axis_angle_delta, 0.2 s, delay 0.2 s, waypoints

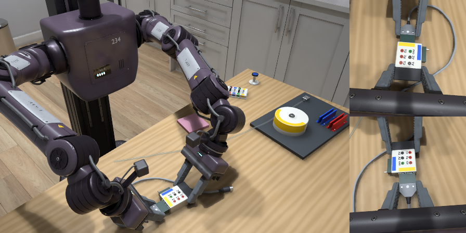R 652 -226 21, 8 64 -76, 99 -12 0, 32. L 659 -134 24, -8 -56 -82, -99 14 0, 49. Camera 1027 -501 646, -59 54 -60, 67 74 0

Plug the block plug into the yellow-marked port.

right position: -0.1 0.2 -0.1; rotation: 0.66 -0.21 0.72 1.5; gripper: 0.0
left position: -0.3 -0.3 0.0; rotation: -0.61 0.19 -0.77 1.5; gripper: 3.9
